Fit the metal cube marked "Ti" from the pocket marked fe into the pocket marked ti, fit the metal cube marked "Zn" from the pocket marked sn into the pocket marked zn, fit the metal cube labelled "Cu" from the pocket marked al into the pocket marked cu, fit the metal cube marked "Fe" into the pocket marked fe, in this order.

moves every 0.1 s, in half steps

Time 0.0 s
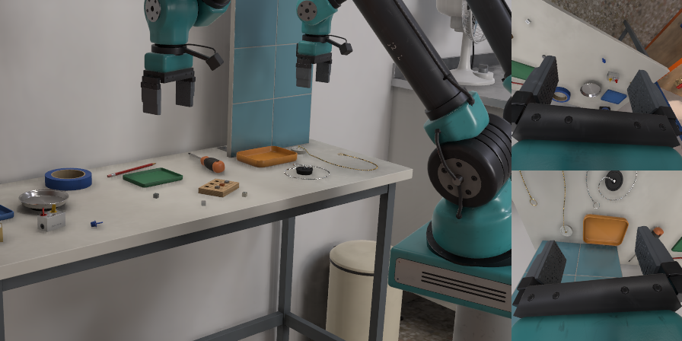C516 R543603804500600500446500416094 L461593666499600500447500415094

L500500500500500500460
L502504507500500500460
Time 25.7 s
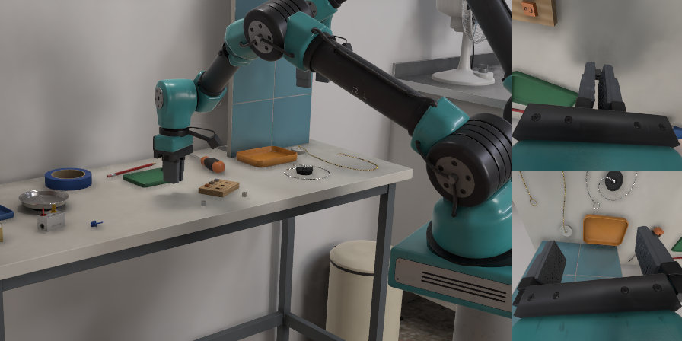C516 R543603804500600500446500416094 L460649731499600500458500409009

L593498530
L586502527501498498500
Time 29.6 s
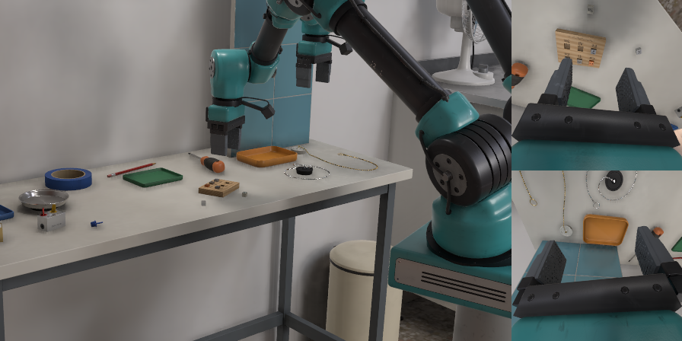C516 R543603804500600500446500416094 L488630736499600501460500409060

L511458493
L506474496
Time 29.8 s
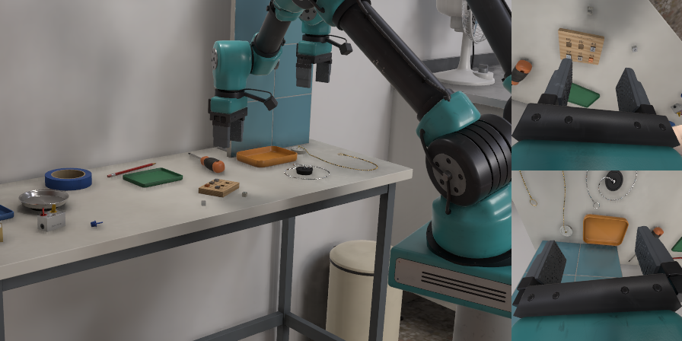C516 R543603804500600500446500416094 L489627735500600501460500409060

L503488499
hold
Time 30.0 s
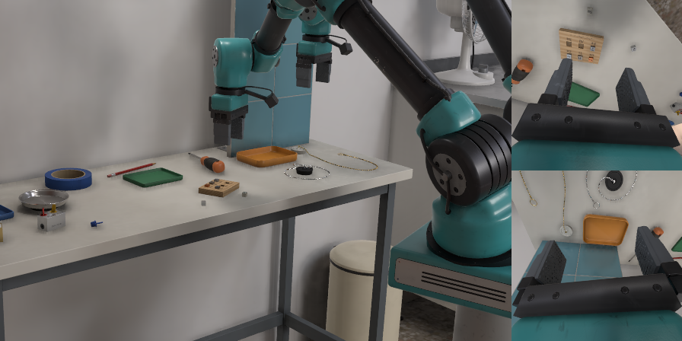C516 R543603804500600500446500416094 L489626735500600500460500409060

L500500500
hold
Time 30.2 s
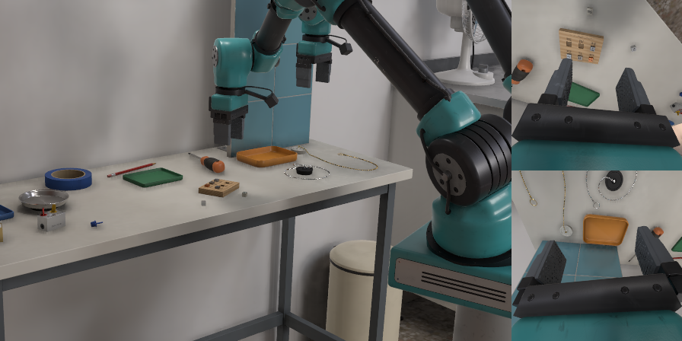C516 R543603804500600500446500416094 L489626735500600500460500409060

hold
hold
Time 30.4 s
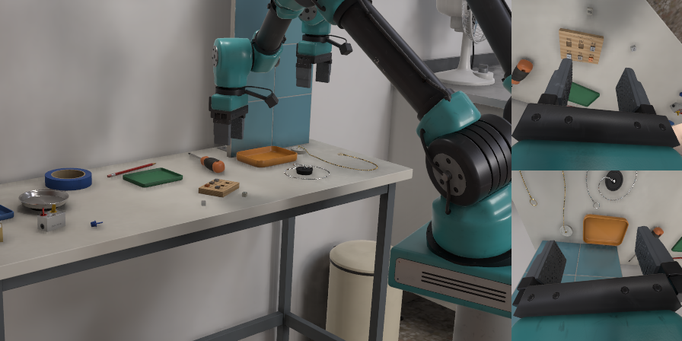C516 R543603804500600500446500416094 L489626735500600500460500409060

hold
hold
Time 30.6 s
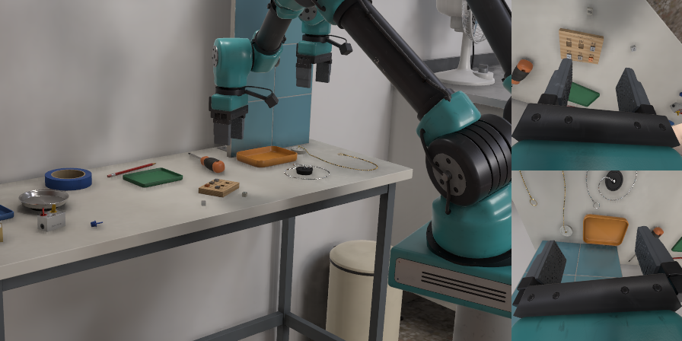C516 R543603804500600500446500416094 L489626735500600500460500409060

done
